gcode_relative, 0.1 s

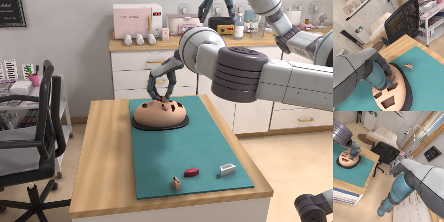R 515 -587 1157, 0 0 -100, 100 0 0, 119, tips 21 -14 152, 30 130 154, 6 130 155. L 765 -280 903, 0 0 -100, -99 -14 0, 17, tips 21 -39 153, 30 -75 155, 5 -77 154. Base. Camera 733 820 1371, 1 -90 -44, -100 -1 0

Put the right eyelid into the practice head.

T2 G91 G1 X0.0 Y0.0 Z0.0 A0.0 B0.0 C0.0 S18.1
T2 M100 (thumb) -0.1 1.5 1.2
